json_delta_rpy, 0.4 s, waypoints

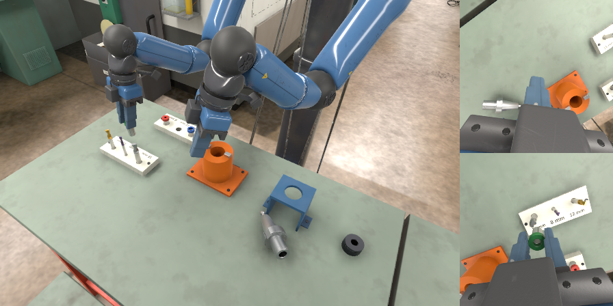R 587 -278 185, 17 -2 -99, -14 -99 0, 26. L 628 26 280, 23 -20 -95, -64 -77 0, 0. Base. Camera 937 313 694, -59 -39 -71, -58 81 3

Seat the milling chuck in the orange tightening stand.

{"right": {"position": {"x": -1.3, "y": -0.1, "z": 1.0}, "rotation": {"roll": 0.0, "pitch": -0.1, "yaw": 0.0}, "grip": 0.24}, "left": {"position": {"x": -11.1, "y": 62.0, "z": -41.1}, "rotation": {"roll": -5.4, "pitch": 11.4, "yaw": 14.2}, "grip": 0.43}, "base": {"forward": -0.6, "left": 0.0, "turn_left": 0.0}}
